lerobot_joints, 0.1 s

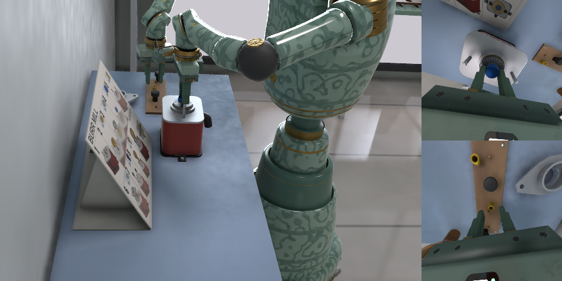R joints 83 52 -111 101 -125 72 -56, 431 -286 839, 0 0 -100, 100 1 0, 33. L joints 81 15 -91 95 109 -105 -72, 426 18 935, -1 0 -100, -10 -100 0, 28. Torso joints 368. Base. Camera 879 1326 1677, -33 -78 -54, -94 33 8
{"right_j1.pos": 83.0, "right_j2.pos": 51.9, "right_j3.pos": -111.3, "right_j4.pos": 100.8, "right_j5.pos": -125.3, "right_j6.pos": 72.2, "right_j7.pos": -56.4, "right_grip.pos": 30, "left_j1.pos": 80.7, "left_j2.pos": 15.4, "left_j3.pos": -91.1, "left_j4.pos": 95.4, "left_j5.pos": 108.7, "left_j6.pos": -104.8, "left_j7.pos": -71.9, "left_grip.pos": 25, "t1.pos": 368.5, "forward.pos": 0.0, "left.pos": 0.0, "turn_left.pos": 0.0}

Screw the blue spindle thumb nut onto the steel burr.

{"right_j1.pos": 83.0, "right_j2.pos": 51.8, "right_j3.pos": -111.3, "right_j4.pos": 100.6, "right_j5.pos": -125.2, "right_j6.pos": 72.2, "right_j7.pos": -56.5, "right_grip.pos": 30, "left_j1.pos": 78.1, "left_j2.pos": 15.8, "left_j3.pos": -87.7, "left_j4.pos": 95.2, "left_j5.pos": 108.1, "left_j6.pos": -108.0, "left_j7.pos": -101.7, "left_grip.pos": 21, "t1.pos": 368.5, "forward.pos": 0.1, "left.pos": 0.0, "turn_left.pos": 0.0}
